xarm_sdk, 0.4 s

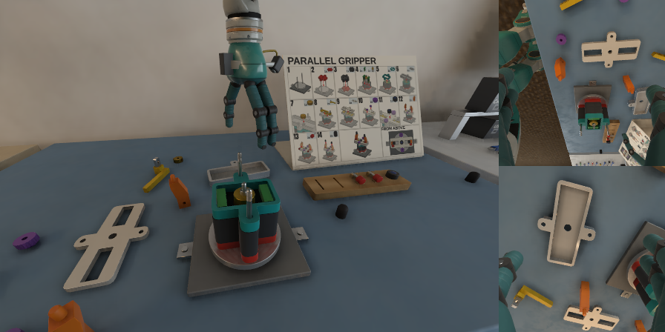R 550 -65 130, 0 0 -100, -90 -44 0, 120, tips 0 -69 145, 12 68 147, -12 68 147. L 344 254 225, 0 -30 -95, 100 -7 3, 126, tips 0 75 145, 12 -74 147, -12 -74 147. Base. Head -9 30. Camera 197 -15 251, 85 -14 -51, -16 -99 0
right.set_servo_cartesian([550.4, -64.8, 129.7, 179.8, 0.1, -64.0])
right.set_gripper_position(810)
right.move_thumb(0.0, -69.3, 145.5)
right.move_index(11.5, 67.9, 146.9)
right.move_middle(-11.5, 68.1, 147.0)
left.set_servo_cartesian([344.1, 253.6, 224.6, 178.4, 17.5, 85.5])
left.set_gripper_position(850)
left.move_thumb(0.0, 75.1, 145.4)
left.move_index(11.5, -74.1, 146.5)
left.move_middle(-11.5, -74.1, 146.5)
base.move(0.0, 0.0, 0.0)
head.move(-9.3, 30.5)

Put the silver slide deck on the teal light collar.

right.set_servo_cartesian([574.4, -67.5, 101.5, 180.0, 0.0, -77.7])
right.set_gripper_position(811)
right.move_thumb(0.0, -69.2, 145.1)
right.move_index(11.5, 68.3, 146.8)
right.move_middle(-11.5, 68.4, 146.9)
base.move(0.1, 0.1, 0.0)
head.move(-9.2, 30.5)
